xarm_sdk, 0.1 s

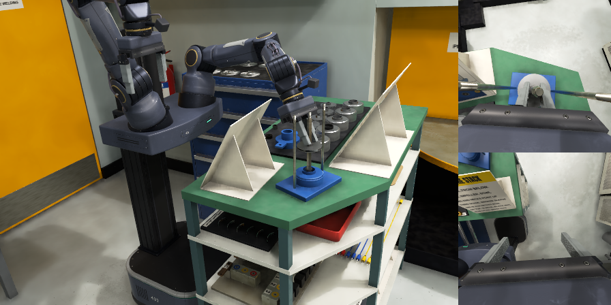R 343 -402 1217, 0 0 -100, 0 -100 0, 110. L 675 -120 1001, 48 -15 -87, -30 -95 0, 20. Base. Camera 1067 -1106 1453, -52 75 -42, 84 54 -7
right.set_servo_cartesian([343.2, -402.1, 1217.0, -179.9, 0.1, -0.1])
right.set_gripper_position(850)
left.set_servo_cartesian([674.8, -120.3, 1001.1, 179.8, -30.1, -17.2])
left.set_gripper_position(155)
base.move(0.0, 0.0, 0.0)

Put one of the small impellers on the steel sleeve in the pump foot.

right.set_servo_cartesian([343.3, -402.0, 1216.9, -180.0, 0.0, -0.1])
left.set_servo_cartesian([675.0, -120.5, 961.1, 179.7, -30.0, -17.1])
left.set_gripper_position(0)
base.move(0.1, -0.1, 0.0)
